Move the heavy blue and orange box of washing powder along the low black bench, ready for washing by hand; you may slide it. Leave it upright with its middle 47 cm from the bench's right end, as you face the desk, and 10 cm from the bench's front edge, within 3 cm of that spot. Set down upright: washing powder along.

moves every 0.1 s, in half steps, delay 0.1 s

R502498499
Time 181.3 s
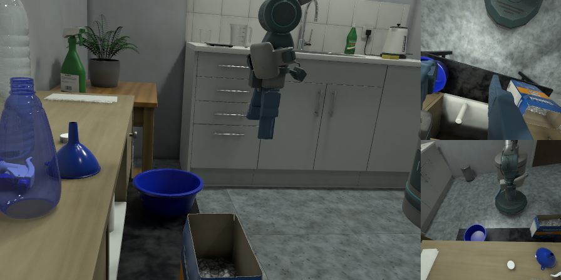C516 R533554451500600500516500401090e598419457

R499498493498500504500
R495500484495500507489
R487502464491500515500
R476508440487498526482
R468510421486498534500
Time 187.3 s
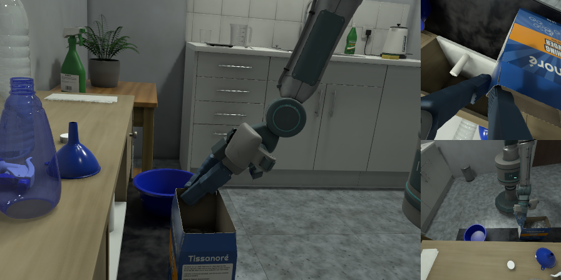C516 R493584429431572499516514402002e578450439

R472490604
R474490602
R473490601
R471490602
R471490602
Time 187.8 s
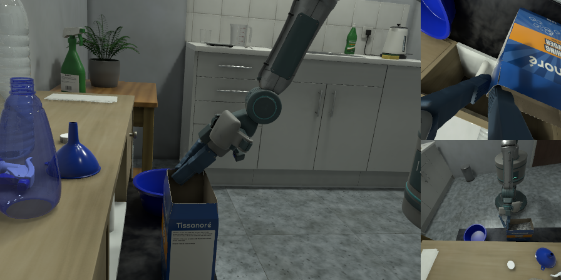C516 R485583455431573499517514402002e575451457

R473490601
R476490595
R477490590
R482490573
R485490558
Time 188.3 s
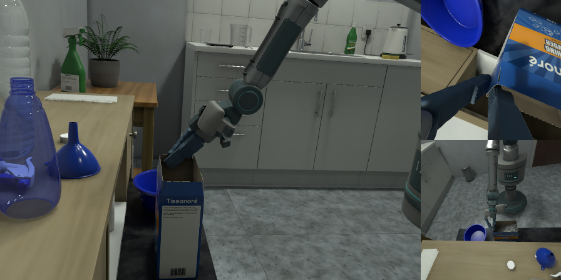C516 R478583480431573499517514402002e574455473

R493492536
R497492522
R502496506
R503502500
hold
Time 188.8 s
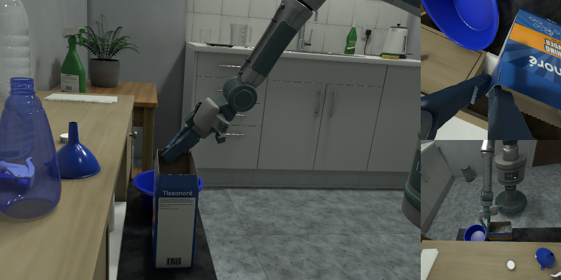C516 R475583488431572499516514402002e574457479

hold
R505504493494500499526
R505502491494500499534
R507500487
R507492487500500500539
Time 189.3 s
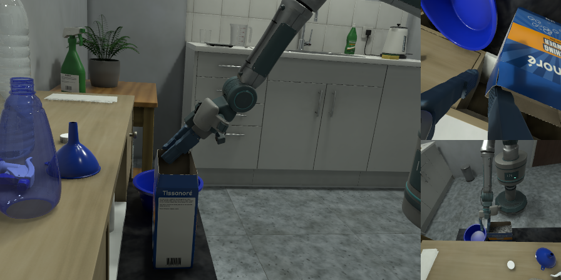C516 R476584487431572498516512402039e573458479

R513480490500500500500
R519466495500500500536
R536444500
R550426501
R561416503
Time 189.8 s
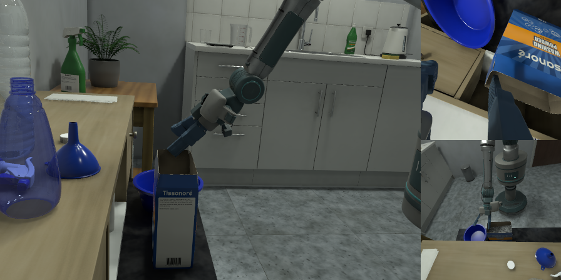C516 R480576486431572498516512402090e576451478

R565420505
R569424507
R569430507
R556446506
R538464503
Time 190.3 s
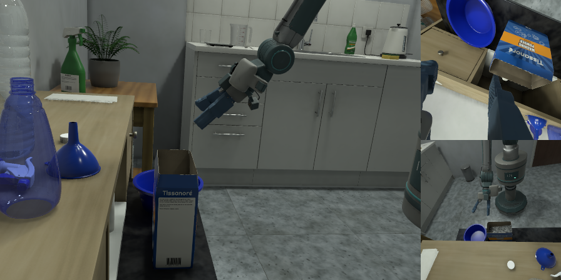C516 R498556488431572498516513402090e592428479

R518484501
hold
hold
hold
hold
